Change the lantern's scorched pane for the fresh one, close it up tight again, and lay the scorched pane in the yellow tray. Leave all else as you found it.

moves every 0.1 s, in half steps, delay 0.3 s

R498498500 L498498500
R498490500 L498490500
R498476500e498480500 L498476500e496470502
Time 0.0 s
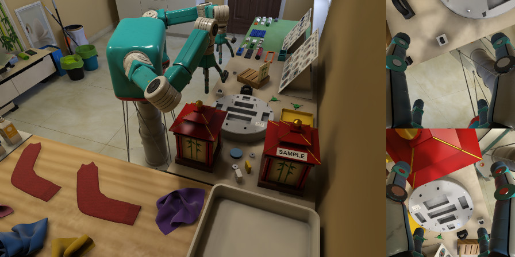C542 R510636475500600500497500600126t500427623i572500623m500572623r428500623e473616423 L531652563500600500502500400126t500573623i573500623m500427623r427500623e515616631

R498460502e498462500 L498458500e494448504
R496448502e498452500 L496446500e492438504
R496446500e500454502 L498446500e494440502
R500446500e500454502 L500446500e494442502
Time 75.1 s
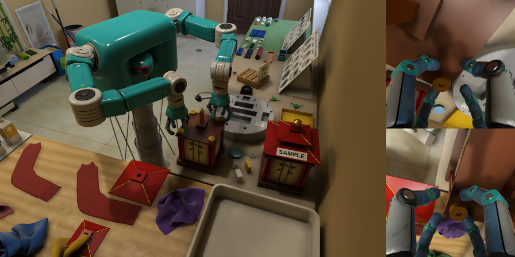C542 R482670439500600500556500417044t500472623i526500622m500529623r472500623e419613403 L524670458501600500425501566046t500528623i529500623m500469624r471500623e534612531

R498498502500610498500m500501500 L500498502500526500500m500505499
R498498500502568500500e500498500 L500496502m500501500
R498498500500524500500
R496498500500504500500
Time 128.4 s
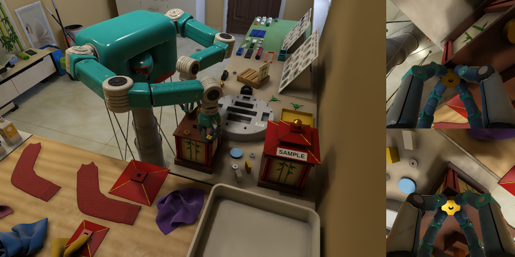C542 R512668426500600500409500541018t500484622i516500622m500516622r485500621e440611417 L493670469500600500598500480018t500516622i516500622m500485623r484500622e532622529

Rt500508496i486499493m499486493r514499493 L500496500498432500500t500489494i484500491m499520488r518500489
Rt500507496i487499494m499487494r513499494 L500496502498474500500t500487493i482500490m499522487r520500488
Ri487499494m499487494r513499494 L500496502500496500500m499522487
Ri487499493m499487493r513499493 Lt500489494i485500492m499519489r517500490
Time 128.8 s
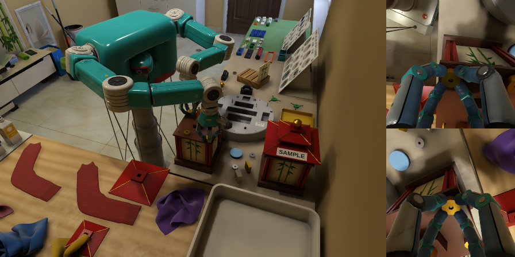C542 R512668426500600500400500500019t500484622i517500622m500516622r485500621e440611417 L493670469500600500582500557018t500516622i516500622m500485622r484500622e531625529

R498496502i487499493m499487493r513499493 Lt500492496i488500494m499516492r514500493
Ri487499493m499487493r513499493 Lt500491496i487500494m499517491r515500492
Ri487498493r513498493 Lt500489494i485500492m499519489r517500490
Ri487498494m499487494r513498494 Lt500487493i482500490m499521487r519500488
Ri487498494m499487494r513498494 Li481500490m499522487r520500488
Ri487498494m499487494r513498494 Lm499522487
Ri486498493m499487493r513498493 Lm499522487
Ri486498493m499487493r513498493
Rt500504498i493499497m500493497r507499497 L500496502500502500500t500493497i490500496m500512494r511500495
Rt500501500i500500501m500500501r500500501 L500496502500504500500t500499500i499500500m500501500r501500500
R498498502500502500500t500498500i502500500m500502500r498500500 L500496502500530500500t500502500i501500500m500499500r499500500
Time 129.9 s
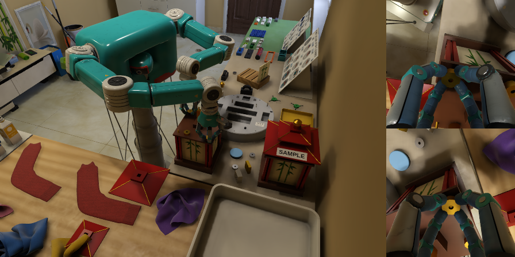C542 R512668426500600500400500500019t500484622i517500622m500516622r485500622e440611417 L493670469500600500580500560018t500516622i516500622m500485622r484500622e532625530

R498498502500504500500t500497500i503500500m500503500r497500500 L500496500500576498500t500503500i503500500m500498500r498500500
R498498502500532500500t500496499i503500499m500504499r496500499 L500498500500606498500t500504499i504500499m500497499r497500499
R498498502500576500500t500492500i508500500m500508500r491500500 L498498502500616500500t500508500i508500499m500491499r491500499e502492500
R500498500500606500500t500492501m500508501r491500501 L498496502500616500500t500508500i510500499m500489499r491500500
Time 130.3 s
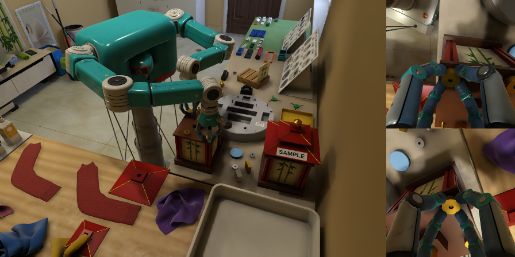C542 R512668426500600500400500501023t500482622i519500623m500518623r483500622e440610417 L493670469500600500589500545022t500518623i518500623m500482623r482500623e532625530

R500496500500614500500i506500501m500507501e502494502 L498496502500616500500t500506501i508500501m500491500r492500501
R498496500500616498500t500497501i504500501r496500501 L498498500500618498500t500503501i504500501m500496501
R498496500498616498500 L498498500500616498500
R498498502500616500500t500499500r498500500 L498496500500616500500t500501500
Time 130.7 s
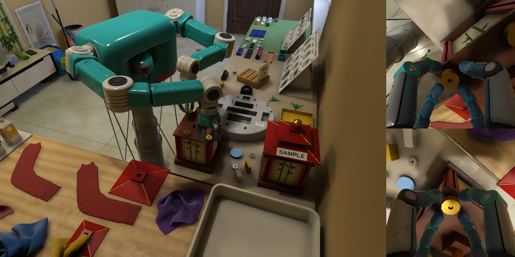C542 R512669426500600500418500557037t500474623i525500622m500525623r475500622e440611417 L493670469500600499593500462038t500526622i526500622m500474622r475500622e532622530

R498498502500616500500e504496502 L498496502500616500500
R498498502500616500500r499500500 L498498502500616498500
R498496502500616498500 L498498502500616498500
R498496502500616498500e500494500 L498496502502616500500
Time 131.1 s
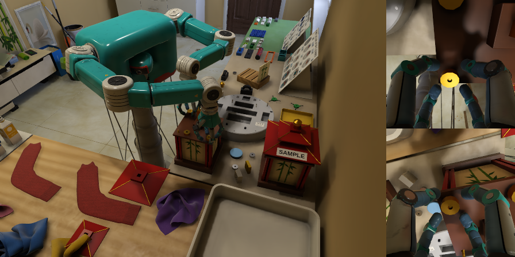C542 R512669426500600500490500600042t500472623i528500623m500528623r472500623e440610417 L493670468500600499530499405043t500528623i528500623m500472623r472500623e532620530

R498496502500616498500 L498496502502616500500
R500496502500616498500 L498498502500616500500
R498498500500616500500e502496502 L498498502500616500500
R498496500500616500500 L500496500500616500500
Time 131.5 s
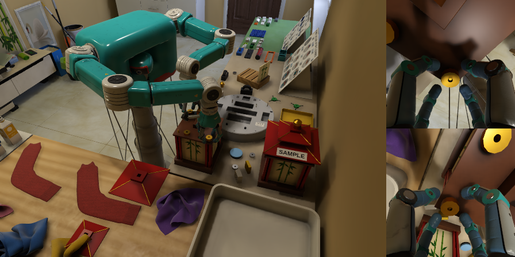C542 R511668426500600500570500572042t500472623i528500623m500528623r472500623e440609417 L493670469500600500447500415043t500528623i528500623m500472623r472500623e533618529

R500496502500616498500 L500496500500616498500
R498498502500616498500e502498500 L498498502500616498500
R498496502500616498500 L498498502500616500500
R498496502500616498500 L498496502500616500500
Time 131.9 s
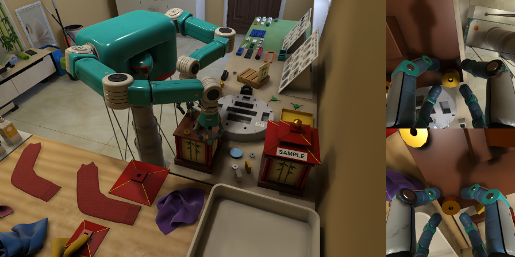C542 R512668426500600500600500493042t500472623i528500623m500528623r472500623e441608417 L493670469500600500401500486043t500528623i528500623m500472623r472500623e533616529

R498496502500616498500e500490500 L498496502500616500500
R498498500500616500500 L498498502502616498500
R500496500500616498500 L500498502502616498500e498504498
R500498502500616498500 L500498500500616500500
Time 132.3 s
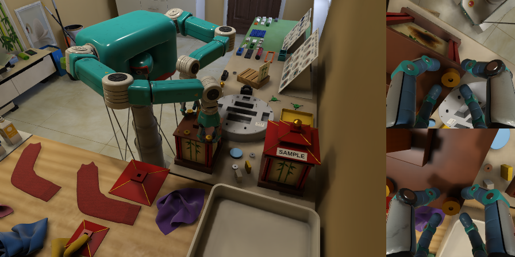C542 R512669427500600500559500419042t500472623i528500623m500528623r472500623e440608417 L493669469500600499426501567043t500528623i528500623m500472623r472500623e533615530

R498496502500618498500e500490502 L500498500500616500500
R498496502500616498500 L498496502500590498500
R498496500500616498500 L498496502500544500500
R498498500500590500500 L498498500500512500500
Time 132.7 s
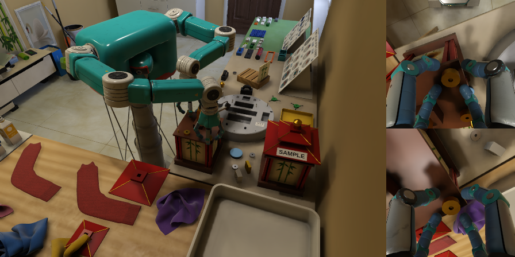C542 R512669426500600500475500403042t500472623i528500623m500528623r472500623e441607417 L493670469500600499504501600043t500528623i528500623m500472623r472500623e533615530

R500498500500544500500
hold
hold
R498496502500498500500t500504500i496500500m500496500r504500500 Lt500496500i496500500m500504500r504500500
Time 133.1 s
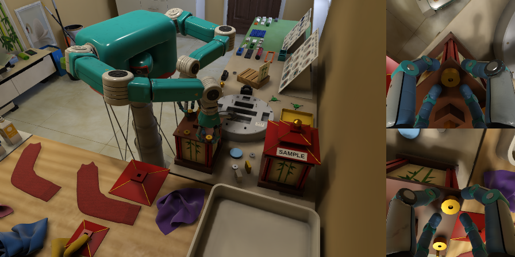C542 R512668426500600500417500444042t500472623i528500623m500528623r472500623e441605417 L493670469500600499534501594043t500528623i528500623m500472623r472500623e533614530

R498496502500494500500t500512500i488500500m500488500r511500500 Lt500489500i489500500m500512500r512500500
R498496502500492500500i488500500r512500500 L498496502500498500500t500489500i488500500m500512500r512500500
R498498502500484500500t500503499i497500499m500497499r503500499 L498496502500494500500t500497500i497500499m500503499r503500499
R498498502500446500500t500506498i489500496m500490496r511500496 L500498502500492500500t500494498i490500496m500511496r510500496
R498498502500406500500t500511495i483500492m500484492r516500493e500502498 L500498502500484500500t500499499i498500499m500502499r502500499
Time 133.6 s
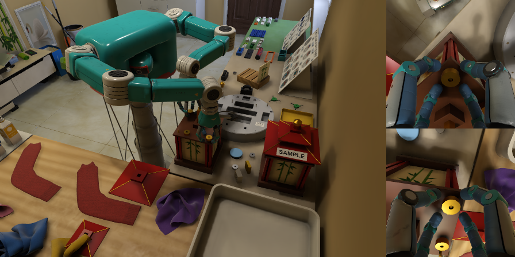C542 R512668426500600500418500443035t500476623i525500623m500525623r475500623e441605417 L493670469500600499533501594036t500524623i525500623m500475623r475500623e533614530

R498496502500388500500t500510496i485500493m500486494r513500494 L498498502500446500500t500493497i490500496m500511496r511500496
R498496502500386502500t500510495i484500492m500486493r512500494 L498496502500406500500t500488495i483500492m500518491r517500492
R500496502500384502500r512500494 L498498502500390500500t500485493i478500489m500522488r522500488
R500496504500384500500e502500500 L498496502498384500500i479500489
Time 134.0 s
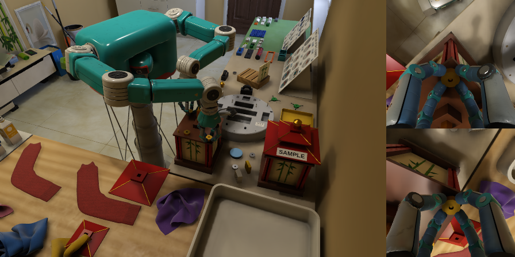C542 R512669426500600500446500416020t500484622i517500622m500516622r484500621e441606417 L493670469500600500526500596021t500517622i518500622m500483622r483500622e533614530

R498496504500384500500t500509496 L498496502498384500500
R498496504500384500500t500510495i483500491m500483492r515500493 L498496502498384502500
R498496504500384502500t500512494i481500490m500481490r517500491 L498496500500384502500
R498496504500384502500t500513493i479500488m500479488r519500489 L498496500500386500500
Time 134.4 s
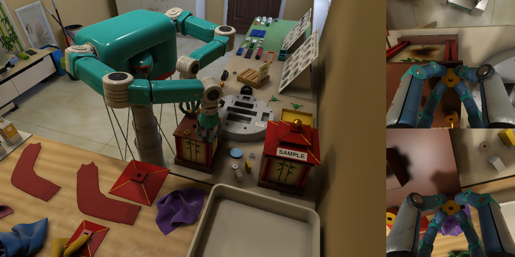C542 R512669426500600500528500404019t500484622i517500622m500516622r485500622e441607417 L493670469500600500452500588018t500516622i516500622m500484622r484500622e533615529

R498496504500384502500e500500500 L498496500498384500500e498508498
R498496504500384500500 L498496500498384500500
R498496504500384500500 L498496500498384500500
R498496504500384502500 L498498500500384500500
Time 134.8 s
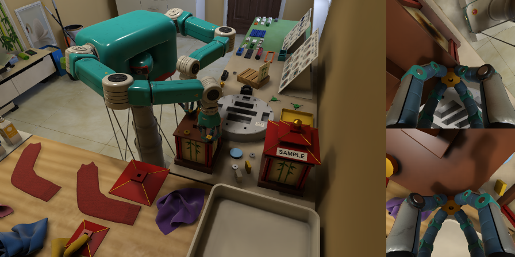C542 R512668426500600500591500459018t500484622i516500622m500516622r485500622e440608417 L493670469500600500402500520018t500516622i516500622m500485622r484500622e533615529

R498496504500384502500e502498502 L498496500498384500500
R496496504500384502500 L498496500498384500500e500512502
R496496504500384502500 L498498500498384500500
R496496504500384502500 L498498500500384500500
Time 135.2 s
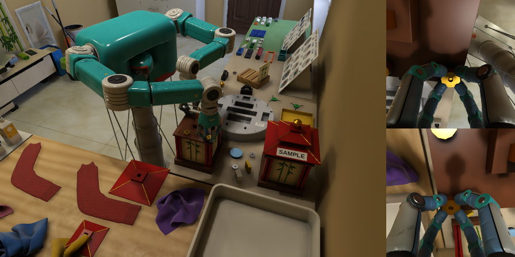C542 R512668426500600500590500543018t500484622i516500622m500516622r485500622e440609417 L493670469500600500421500438018t500516622i516500622m500484622r484500622e533617529

R496496502500384500500 L498496500500384500500
R496496502500384500500 L500496500498384500500
R496496502500384502500e498500500 L500498500498384500500
R498496502498384502500 L500498500500384500500
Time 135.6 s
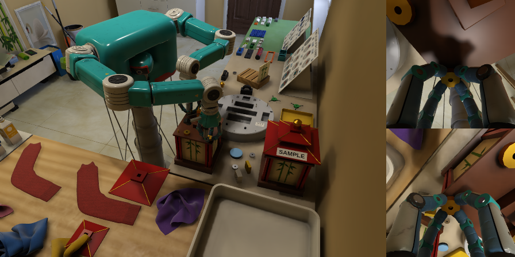C542 R512668426500600500525500597018t500484622i516500622m500516622r485500622e441610417 L493670469500600500496500400018t500516622i516500622m500484622r484500622e532619529

R498496502500384500500 L500496500500384500500
R498496502500384500500e500498500 L500496500500384500500e498518502
R498496502500384502500t500512493i482500490m500483490r517500490 L500498502498384500500
R498496502498392502500t500511495i484500492m500485492r515500492 L500498502498384500500
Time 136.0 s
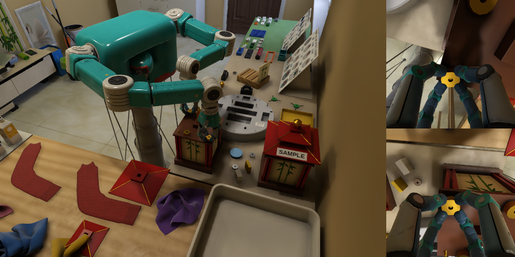C542 R512668426500600500442500582018t500484622i516500622m500516622r485500622e441610417 L493669469500600500574500433018t500516622i516500622m500484622r485500622e532620529

R498496502500432500500t500509495i486500493m500487493r512500493 L500498502500384500500
Rr512500494 L500498502500392500500
R498496502500496500500 L500498502500432500500
L498498502500476500500
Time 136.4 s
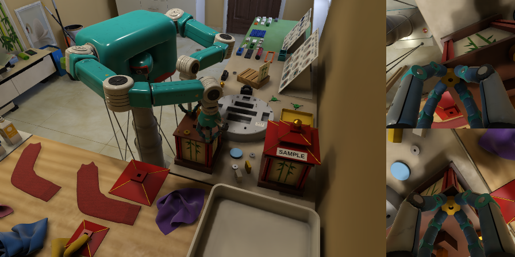C542 R512668426500600500401500511018t500484622i517500622m500516622r485500621e441611417 L493669469500600499599500512018t500516622i516500622m500484622r485500622e532624530

hold
hold
Rt500507497i489500495m500490496r510500496 L500498502500504500500t500490495i484500491m500516491r516500491
Rt500502499i496500499m500496499r503500499 L500498502500514500500t500497499i494500498m500506498r506500498
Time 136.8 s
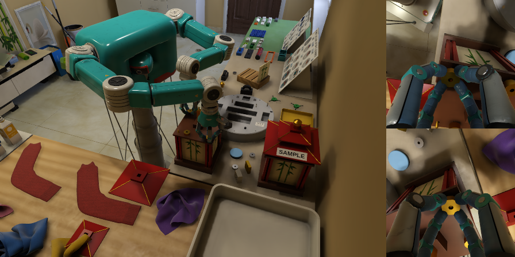C542 R512668426500600500400500500019t500484622i517500622m500516622r485500621e441611417 L493669469500600500580500560018t500516622i516500622m500484622r485500622e531625530

R498496502500504500500t500499500i501500500m500501500r499500500 L498498502500552500500t500501500i501500500m500499500r499500500
R498496502500514500500t500498500i502500500m500502500r498500500 L500498502500592500500t500502500i502500500m500498500r498500500
R498496500500552498500t500497500i503500500m500503500r497500500 L500498502500612500500t500503500i503500500m500497500r497500500
R498498500500592498500t500496500i504500500m500504500r496500500e498496498 L498498500500616498500t500504500i504500500m500496500r496500500
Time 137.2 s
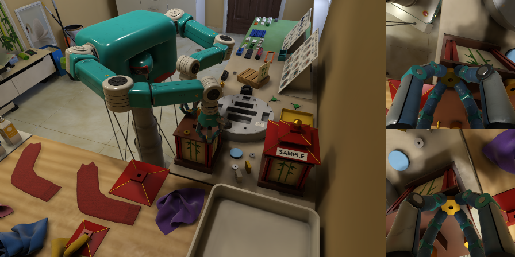C542 R512668426500600500400500500020t500483622i517500623m500516622r484500622e441611417 L493669469500600500583500556019t500516622i516500622m500484622r484500622e531625530

R498498500500612498500t500495500i505500499m500505500r495500500 L498496500500618498500t500506500i506500500m500494500r494500500
R500496500500618500500i504500500m500505501r495500501 L498496500500618500500
R498496502500618500500r496500501e504498502 L498496500500616500500
R498498502500616500500r497500501 L498498502500616500500
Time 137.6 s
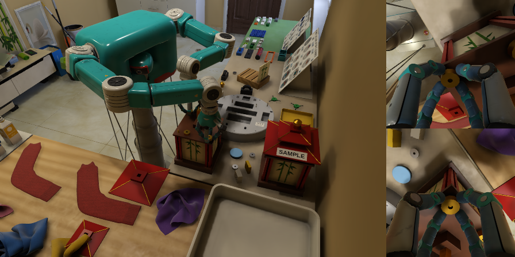C542 R511668426500600500407500537026t500480623i520500623m500519622r481500622e440610417 L493669469500600500599500484026t500520623i520500623m500480623r481500623e532622530

R498498500500616498500m500502500 L498498502500616498500
R498498502500618498500t500499501m500501500e502492500 L498498502500618498500
R498496502500616500500 L498496500500616500500
R498496502500616500500 L498496502500616500500
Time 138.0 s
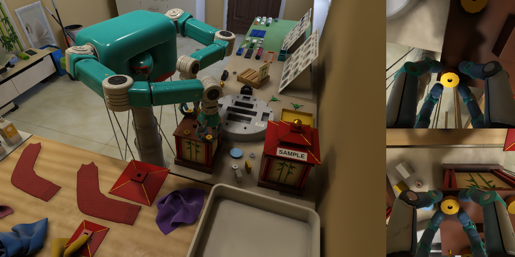C542 R512668426500600500469500595034t500476622i524500623m500523623r477500623e440610417 L493669469500600500551500414036t500524623i524500623m500475623r476500623e532620530

R498498502500616498500 L500496502500616500500
R498496500500618498500 L498498502500618498500
R500496500500616500500e500494502 L498498502500616498500
R500498502500616500500 L498496502502616500500
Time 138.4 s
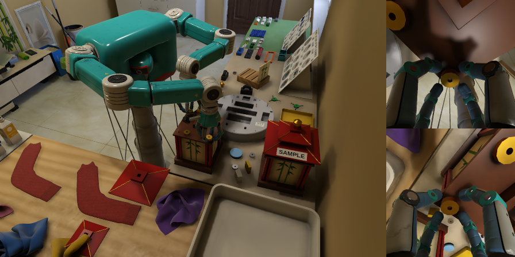C542 R511668426500600500553500585036t500475623i524500623m500524623r476500623e440609417 L493669469500600499467499406036t500524623i525500623m500475623r476500623e533618530

R500496502500614498500 L500496502502614500500
R498496502500616498500e500492500 L498496500500616500500
R496498502500616500500 L498498500500616500500
R498496502500616500500 L498498502500618500500
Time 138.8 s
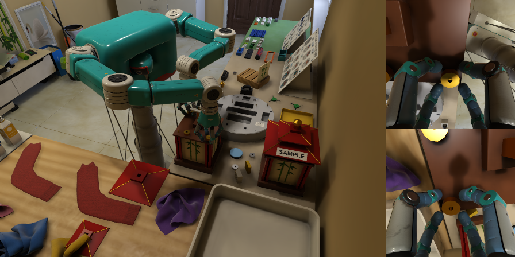C542 R512668426500600500599500514036t500475623i524500623m500524623r476500623e441609417 L493669469500600500406500465036t500524623i525500623m500475623r476500623e533616529

R500498502500616498500 L500498502500618498500
R500498500500616498500e500492500 L500496502500616498500
R498498502500616498500 L498496502500616500500
R498494502500618498500 L498498502500616500500
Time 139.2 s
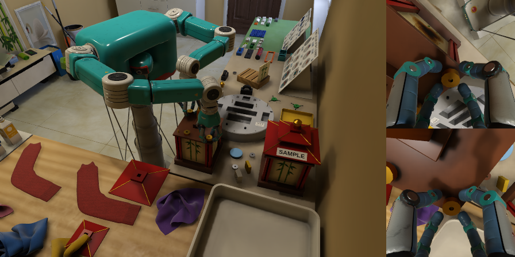C542 R511668426500600500575500434036t500475623i524500623m500524623r476500623e441608417 L493669469500600500413500549036t500524623i525500623m500475623r476500623e533615529

R498496500500616500500 L500498500500616498500
R498498500500616500500e500492504 L500498500502608498500
R500498502500616498500 L498496502502568500500e498502498
R500496502500608498500
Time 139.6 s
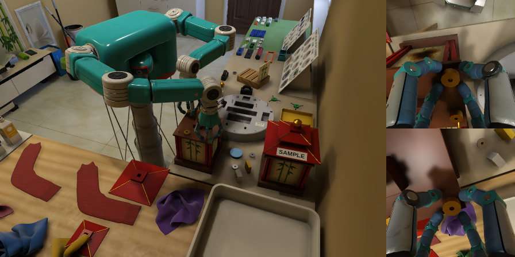C542 R512668427500600500497500400036t500475623i524500623m500524623r476500623e440607417 L493669469500600499482501598036t500524623i525500623m500475623r476500623e533614530

R498498502500568500500 L498498502
R498494500500524500500
R498496502500504500500
hold
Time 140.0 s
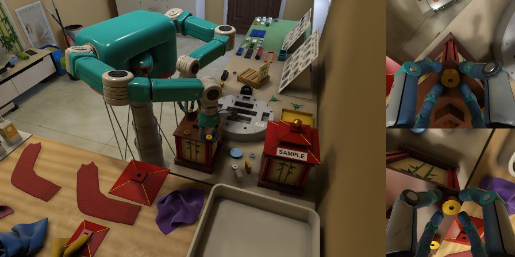C542 R512668427500600500423500436036t500475623i524500623m500524623r476500623e441606417 L493669469500600500534500594036t500524623i525500623m500475623r476500623e533614529

Rt500505500i496500500m500496500r504500500 Lt500497500i497500500m500504500r503500500
R498498500500496500500t500506500i495500500m500495500r505500500 Lt500492500i492500500m500508500r507500500
R498498500500494500500t500506500m500495500 Lt500497499i494500498m500507498r506500498
R498496500498492500500t500506500i495500500m500495500r505500500 L498498500498498500500t500499500i498500500m500502500r502500500
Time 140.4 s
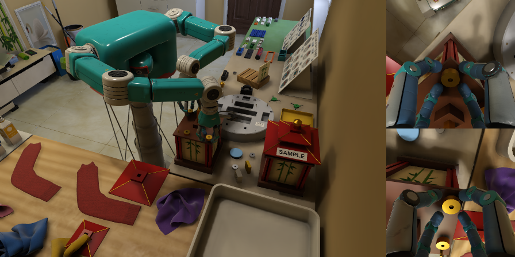C542 R512668426500600500416500445036t500475623i524500623m500524623r476500623e441605417 L493669469500600500533500594036t500524623i525500623m500475623r476500623e533614529

R500496502498484500500i495500500m500495500r505500500 L498498500498496500500t500497501i496500501m500504501r504500501
R500496502500446500500t500502500i499500500m500499500r501500500 L500498502500492500500t500497501i498500501m500503501r502500501
R498498502500408500500t500506496i492500496m500492496r508500496e502502500 L498496502500484500500t500496500i496500500m500504500r504500500
R498498502500390502500t500511494i485500492m500484491r514500492 L498496502500446500500t500497498i494500497m500507497r506500497
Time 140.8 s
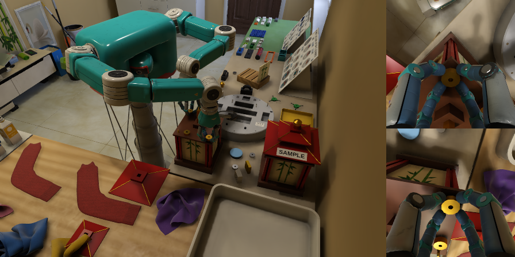C542 R512668426500600499420500441023t500482624i519500623m500519623r481500623e441605417 L493669469500600499532501595026t500520622i519500622m500481622r481500622e533614530

R498496502500384502500t500514492i481500489m500480489r518500490 L498498502500406500500t500491495i486500493m500515492r514500493
R498496502500384500500t500513493i482500490 L498498502500388500500t500490495i484500492m500517491r516500492
R498494502500384500500t500509495i487500493m500486493r512500494e498500498 L498496502500384500500
R498494502500384502500 L498496502498386500500i486500493m500515492r514500493
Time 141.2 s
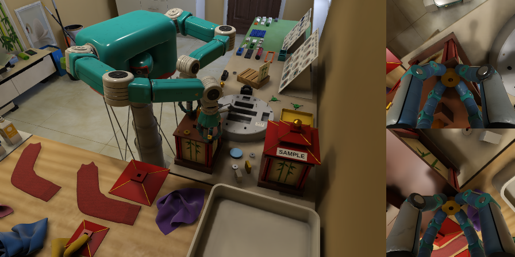C542 R512668426500600500474499403019t500484623i517500622m500517622r484500622e441606417 L493669469500600499503501600021t500517623i517500623m500483623r483500623e533614530

R498494502500384502500 L498496502498386500500e498510498
R498494502500384500500 L498496500500384500500
R498494502500384500500 L498496500500382502500
R498494502500384502500e498502500 L498496502498384500500
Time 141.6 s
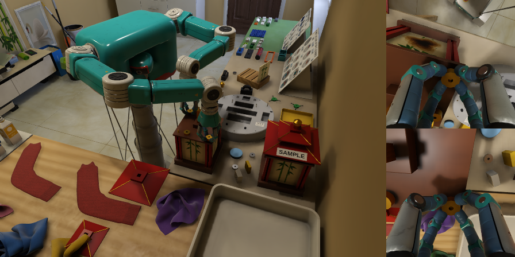C542 R512668426500600500557500418019t500484622i517500622m500517622r484500622e441607417 L493670469500600499427501568019t500516622i516500622m500484623r484500622e533614529

R498496502500384502500 L498496500498384500500t500489495i484500492m500517491r516500492
R498494502500384500500 L498496500498384500500t500491495i486500493m500515492r514500493
R498494502500384500500e502498500 L498496500498384500500t500490495i485500492m500516492r515500492
R498494502500384502500t500511494i485500492m500483491r515500492 L498496500500384500500t500489494i483500491m500518490r517500491
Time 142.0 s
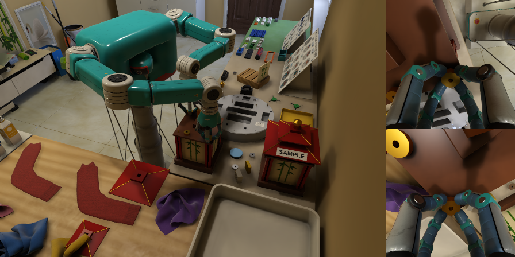C542 R512668426500600500600500491019t500484622i516500622m500517622r484500622e440608417 L493670469500600500401500488019t500516622i516500622m500484623r484500622e533616529

R498494502500384502500t500512494i483500491m500481490r517500491 L498496500500384500500t500487493i481500489m500520488r519500489
R498496502500386500500t500511494i485500492m500484491r515500492 L498496500498386500500i480500488m500521487r520500488e500514502
R498494502500386500500t500512494i483500491m500482490r517500491 L498496500498386500500t500487493
R498494502498384500500t500514492i481500489m500480488r519500489 L498496500498384500500m500521488
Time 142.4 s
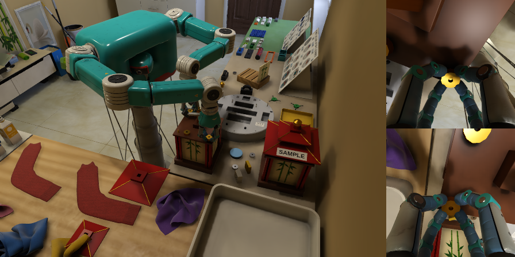C542 R512668426500600500571500570019t500484622i516500622m500517622r484500622e440609417 L493670469500600500446500416019t500516622i516500622m500484623r484500622e533617529

R498494502498382500500e502500500 L500494500500382500500
R498494502500384502500 L500494500498384500500
R498494502500384502500 L500496500498384500500
R498494502500384500500t500509496i487500494m500486493r512500494e502496500 L500496500500384500500
